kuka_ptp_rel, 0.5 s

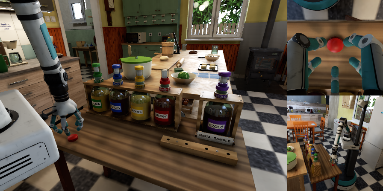R joints -51 37 128 0 15 -5, 305 302 68, 0 0 -100, 55 83 0, 65, tips 0 -41 146, 39 -13 147, 24 33 146, -24 33 147, -39 -13 147. Torso joints 693. Base. Camera 117 -390 491, 65 65 -40, 69 -72 -3

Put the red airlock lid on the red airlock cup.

PTP_REL {A1 -0.10, A2 7.75, A3 -2.83, A4 -0.25, A5 -4.86, A6 0.84}
GRIP(51.8)
SET_thumb({thumb_x 0.0, thumb_y 7.1, thumb_z 0.0})
SET_index({index_x -8.3, index_y 2.8, index_z -0.1})
SET_middle({middle_x -4.2, middle_y -5.7, middle_z -0.3})
SET_ring({ring_x 4.3, ring_y -6.0, ring_z 0.3})
SET_little({little_x 8.3, little_y 3.3, little_z -0.1})
